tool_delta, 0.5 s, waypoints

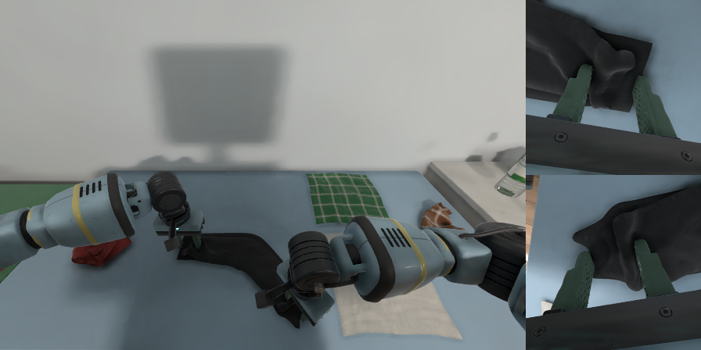R 79 520 158, 0 100 0, -58 0 81, 42. L -213 520 312, 0 100 0, -100 0 0, 42. Base. Head 0 40. Camera 1337, 0 64 77, 100 0 0

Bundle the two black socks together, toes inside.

R500500486501500500499 L500501486500500500499 B500500500
